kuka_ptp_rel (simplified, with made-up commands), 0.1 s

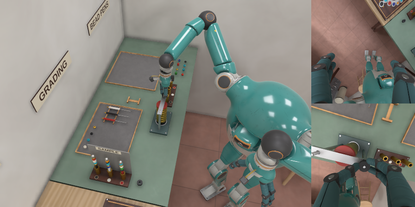R joints 54 136 -46 128 122 -66 133, 297 -442 190, 0 0 -100, -46 -89 0, 15, tips 0 -16 145, 12 15 146, -12 18 146. L joints 143 72 -80 87 -56 115 -36, 431 218 444, 0 0 -100, 0 -100 0, 126, tips 0 75 145, 12 -74 147, -12 -74 147. Torso joints 435. Base. Camera 877 341 1222, -37 -55 -75, -84 54 2

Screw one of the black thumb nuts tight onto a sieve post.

R: PTP_REL {A1 -1.74, A2 1.18, A3 0.67, A4 0.18, A5 0.78, A6 1.71, A7 9.01}
R: GRIP(0.5)
